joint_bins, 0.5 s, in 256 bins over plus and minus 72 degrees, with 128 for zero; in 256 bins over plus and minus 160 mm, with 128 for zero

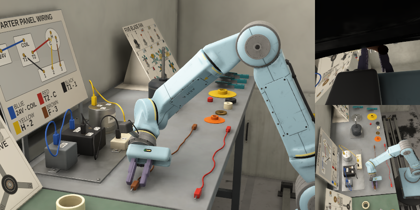R joints -2 20 1 114 41 78 30, 491 178 18, -3 82 -57, -100 -4 0, 22. Torso joints 265. Base. Camera 160 1040 481, 28 -91 -29, -95 -30 0

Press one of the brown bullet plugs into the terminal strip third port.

128 128 128 128 128 128 127 0 128 128 128 128
